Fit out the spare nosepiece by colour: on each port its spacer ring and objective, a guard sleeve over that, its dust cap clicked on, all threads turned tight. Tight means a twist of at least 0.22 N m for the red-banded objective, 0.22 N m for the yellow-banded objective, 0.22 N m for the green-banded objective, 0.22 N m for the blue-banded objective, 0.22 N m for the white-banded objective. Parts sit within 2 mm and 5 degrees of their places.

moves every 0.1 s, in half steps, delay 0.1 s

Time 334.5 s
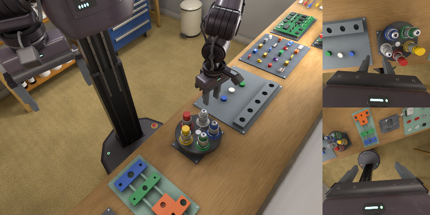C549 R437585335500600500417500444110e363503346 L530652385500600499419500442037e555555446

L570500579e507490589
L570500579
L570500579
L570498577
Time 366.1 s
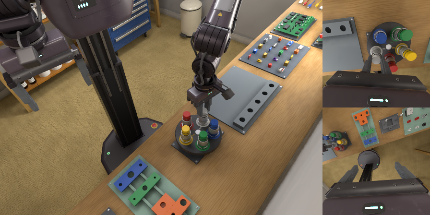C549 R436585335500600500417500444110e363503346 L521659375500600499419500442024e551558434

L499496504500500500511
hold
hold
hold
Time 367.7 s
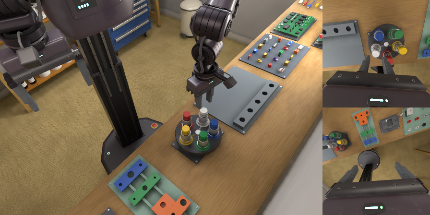C549 R437585335500600500417500444110e363503347 L520645374500600499419500442035e552553437

L480422466502500501540e478422461
L480442461500500500540e472434459
L482466466500500500540e477464465
L487484473500500500540
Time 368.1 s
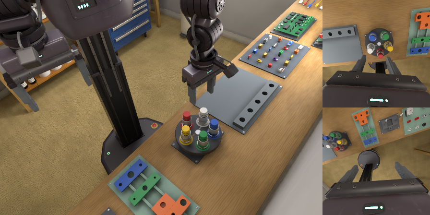C549 R436585334500600500417500445110e363503346 L517629366500600500418500442067e548537430

L494496486
L497500495
hold
hold
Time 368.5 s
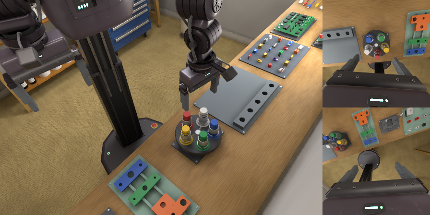C549 R437585334500600500417500444110e363503346 L515628363500600500419500442100e546535426

hold
hold
hold
hold
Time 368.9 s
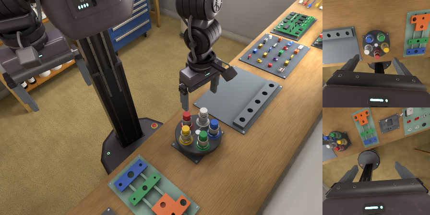C549 R436585334500600500417500444110e363503346 L515628363500600500419500442100e546536426

hold
hold
hold
hold
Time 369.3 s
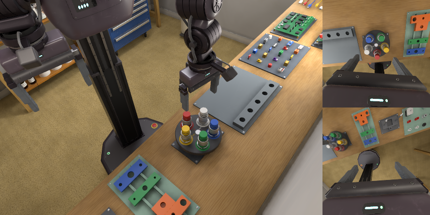C549 R436585334500600500417500444110e363503346 L515628363500600500419500442100e546536426

done
